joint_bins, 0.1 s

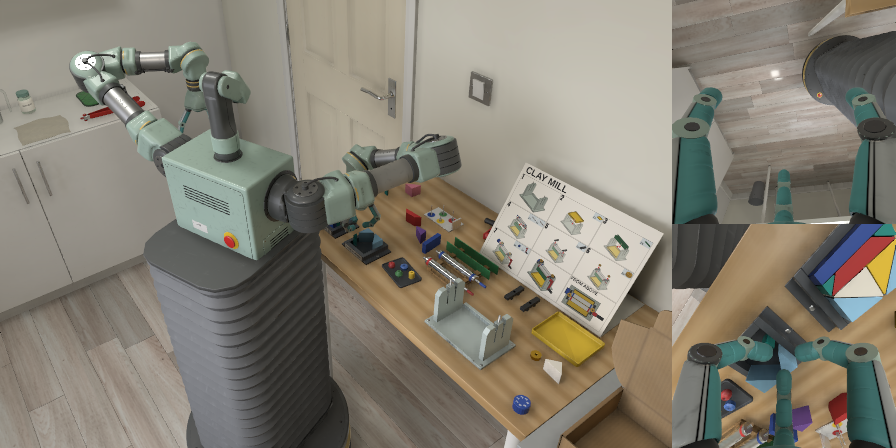R joints 96 32 -115 124 -121 78 -104, 388 -121 61, 1 4 -100, 99 -11 0, 28, tips 0 -22 132, 19 11 132, -19 11 132. L joints 0 114 21 134 -92 106 -76, 277 358 304, 0 0 -100, 0 -100 0, 142, tips 0 82 147, 71 -41 147, -71 -41 147. Torso joints 357. Base. Camera -839 -939 1187, 64 47 -60, 57 -82 -4

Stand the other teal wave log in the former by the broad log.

127 122 130 108 134 128 122 54 128 128 128 128 128 128 128 128 128 128 128 128 128 128 128 128 255 128 128 128 128 128 128 128 128 128 128 128 128 128
